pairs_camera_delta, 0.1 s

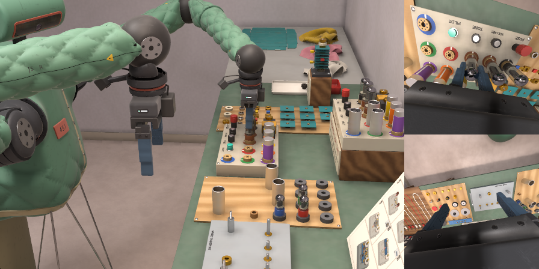R -91 34 987, 3 90 43, 7 -43 90, 110. L 150 -38 1698, 2 90 43, 14 -42 89, 27. Base. Camera 793, -3 -91 -42

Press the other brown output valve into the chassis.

R: position x=+0 y=+0 z=+0 | L: position x=+0 y=-2 z=-1 rotation rx=+0.1 ry=-0.4 rz=-0.1 grip=+12
